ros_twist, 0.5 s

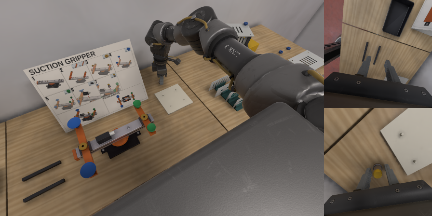R 654 -344 886, 0 -1 -100, -92 39 0, 38. L 461 380 1079, 0 0 -100, 100 8 0, 40. Base. Head -30 56. Camera 112 -36 1523, 48 -28 -83, -50 -86 0

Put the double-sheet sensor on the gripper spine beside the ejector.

right_twist: {linear: {x: 0.000, y: 0.000, z: -0.001}, angular: {x: 0.00, y: 0.00, z: 0.00}}
right_gripper: {position: 0.000}
left_twist: {linear: {x: 0.000, y: 0.000, z: 0.000}, angular: {x: 0.00, y: 0.00, z: 0.00}}
left_gripper: {position: 0.040}
cmd_vel: {linear: {x: 0.000, y: 0.000}, angular: {z: 0.000}}
head: {pan: 0.00, tilt: 0.00}
